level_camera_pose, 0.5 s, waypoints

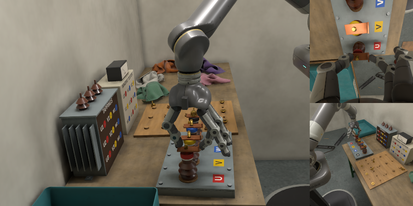R 58 425 796, -4 100 -1, 95 4 -31, 44, tips 0 -35 176, 30 99 175, 0 32 177, -30 99 175. Camera 573, -4 35 94, 99 10 0
R514606449496600499595504469044t500500500i500500500m500500500r500500500

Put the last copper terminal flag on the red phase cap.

R514608449496600499595504469029t500499501
